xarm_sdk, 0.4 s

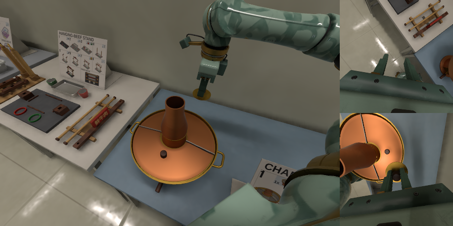R 426 -311 329, 6 5 -100, 70 -72 0, 20. L 447 337 323, 46 -8 -88, -18 -98 0, 44. Base. Head -28 47. Camera 139 -38 627, 60 -32 -73, -47 -88 0
right.set_servo_cartesian([426.1, -311.0, 328.9, 179.8, -4.3, 44.1])
right.set_gripper_position(158)
left.set_servo_cartesian([446.6, 337.2, 323.4, 179.9, -28.0, -10.2])
left.set_gripper_position(341)
base.move(0.0, 0.0, 0.0)
head.move(-28.0, 47.0)

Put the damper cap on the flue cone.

right.set_servo_cartesian([435.3, -242.5, 387.3, 180.2, -4.3, 51.8])
right.set_gripper_position(0)
left.set_servo_cartesian([446.5, 337.4, 323.5, 179.9, -28.0, -10.2])
head.move(-28.0, 46.9)
